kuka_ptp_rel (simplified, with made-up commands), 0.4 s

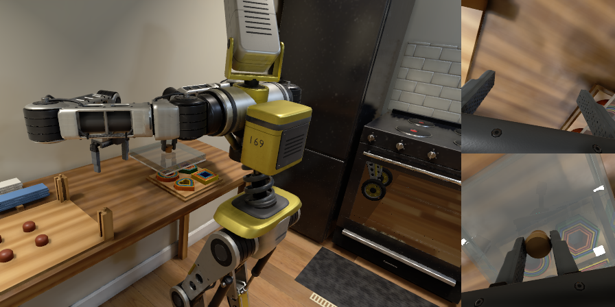R joints 84 17 -93 99 -102 86 -86, 422 -13 111, 10 -1 -99, -20 -98 -1, 32. L joints 84 59 -90 114 85 -86 72, 398 239 124, 0 0 -100, 28 -96 0, 110. Torso joints 417. Base. Camera -483 687 588, 59 -71 -39, -74 -67 10

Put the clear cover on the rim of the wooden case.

R: PTP_REL {A1 -1.82, A2 1.86, A3 -2.15, A4 16.71, A5 -3.29, A6 1.63, A7 15.03}
R: GRIP(23.3)
L: PTP_REL {A1 -0.81, A2 2.50, A3 0.21, A4 -3.29, A5 -0.46, A6 0.93, A7 -4.97}
